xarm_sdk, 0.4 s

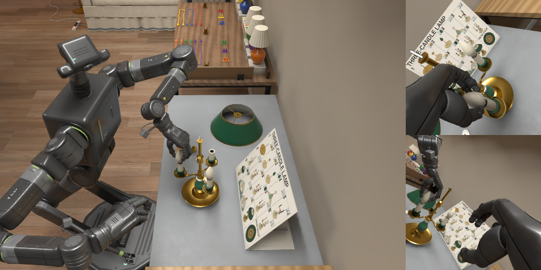R 331 -375 340, 35 54 -76, 41 64 65, 49, tips 15 15 124, 24 79 125, 6 78 125, -10 40 66, -22 39 60. L 371 -28 241, -1 1 -100, -97 23 1, 24, tips 16 -28 124, 24 -66 125, 6 -68 125, -10 -40 63, -21 -39 57. Base. Camera 612 -890 1197, -12 72 -69, 99 16 0
right.set_servo_cartesian([331.5, -374.6, 339.6, 139.7, 0.0, 147.3])
right.set_gripper_position(433)
right.move_thumb(15.0, 14.8, 124.0)
right.move_index(23.6, 78.9, 125.1)
right.move_middle(6.3, 78.5, 125.3)
right.move_ring(-9.9, 40.0, 65.6)
right.move_little(-21.6, 38.8, 59.6)
left.set_servo_cartesian([370.5, -27.9, 240.6, 179.4, 0.2, -103.2])
left.set_gripper_position(212)
left.move_thumb(15.7, -28.1, 124.0)
left.move_index(23.9, -66.4, 124.9)
left.move_middle(5.9, -67.6, 124.7)
left.move_ring(-9.9, -40.4, 63.4)
left.move_little(-21.2, -39.4, 57.0)
base.move(0.0, 0.0, 0.0)

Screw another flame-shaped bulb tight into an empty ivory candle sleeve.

right.set_servo_cartesian([331.7, -373.7, 340.0, 139.8, 0.0, 147.3])
right.move_thumb(15.1, 15.0, 124.0)
right.move_index(23.5, 78.5, 125.1)
right.move_middle(6.3, 78.2, 125.2)
right.move_ring(-9.9, 40.0, 65.7)
right.move_little(-21.4, 38.8, 59.6)
left.set_servo_cartesian([370.9, -26.6, 240.0, 179.8, -0.4, -147.0])
left.set_gripper_position(77)
left.move_thumb(15.7, -40.8, 121.0)
left.move_index(23.1, -61.0, 123.3)
left.move_middle(5.9, -62.4, 123.0)
left.move_ring(-9.9, -40.4, 59.2)
left.move_little(-20.9, -39.6, 54.2)
base.move(0.1, 0.0, 0.0)
